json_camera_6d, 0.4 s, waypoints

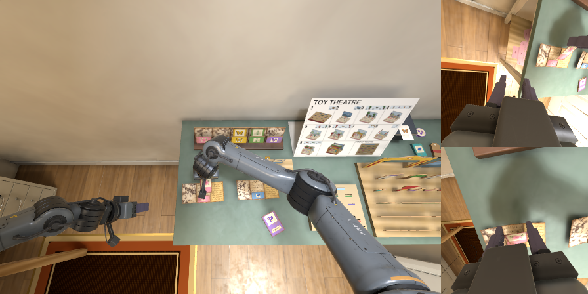R -65 128 833, -8 31 95, 99 -4 10, 49. L -300 225 721, 31 18 93, 95 -11 -29, 36. Base. Head 0 69. Camera 890, 0 -36 -93
{"right": {"position": [-0.065, 0.128, 0.833], "rotation": [-0.067, -0.948, 0.310, 0.994, -0.039, 0.098], "gripper": 0.049}, "left": {"position": [-0.300, 0.225, 0.721], "rotation": [-0.049, -0.977, 0.205, 0.951, -0.109, -0.291], "gripper": 0.036}, "base": [0.000, 0.000, 0.000], "head": [-0.002, 1.200]}

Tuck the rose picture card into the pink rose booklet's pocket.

{"right": {"position": [-0.081, 0.133, 0.837], "rotation": [-0.057, -0.926, 0.373, 0.998, -0.053, 0.021], "gripper": 0.048}, "left": {"position": [-0.300, 0.226, 0.721], "rotation": [-0.049, -0.977, 0.206, 0.950, -0.109, -0.292], "gripper": 0.036}, "base": [0.000, 0.000, 0.000], "head": [-0.003, 1.200]}
